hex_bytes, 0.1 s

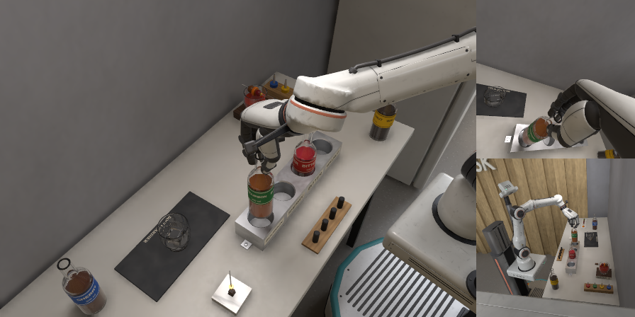R 32 640 565, 0 100 1, -46 -1 89, 16, tips 21 47 176, 35 85 178, 9 84 177, -14 61 79, -31 59 72. Base. Camera 916, -2 74 67, 100 3 0

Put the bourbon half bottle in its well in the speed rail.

8057E8813800800800FD8800800800800800800800800800800800800800800800800800800
